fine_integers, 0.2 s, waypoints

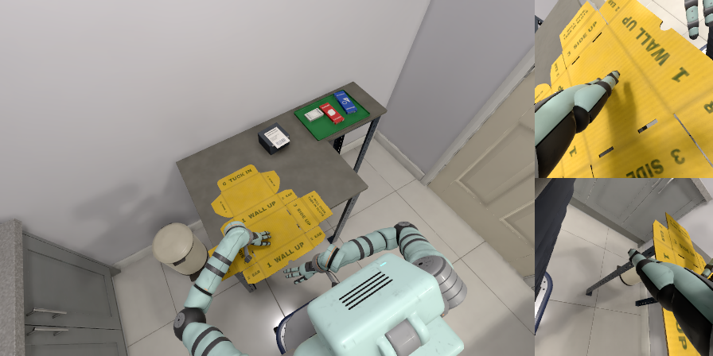R 277 -44 789, -7 -12 -99, 49 86 -14, 25, tips 47 87 62, 23 121 81, 3 129 85. L 468 99 821, -5 33 -94, -20 92 33, 25, tips 47 -87 62, 22 -120 81, 5 -130 84. Base. Camera 132 133 1852, 49 -20 -85, -48 -88 -7
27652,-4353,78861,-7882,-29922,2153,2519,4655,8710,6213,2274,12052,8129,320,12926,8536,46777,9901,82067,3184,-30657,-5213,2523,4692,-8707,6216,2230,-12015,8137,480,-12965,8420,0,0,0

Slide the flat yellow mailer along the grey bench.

27675,-4394,78481,-7886,-29919,2145,2568,4656,8707,6215,2281,12033,8155,323,12929,8532,45631,10156,81248,2836,-30354,-5979,1061,4684,-8698,6295,2219,-12010,8144,1392,-11229,9873,2,-13,2
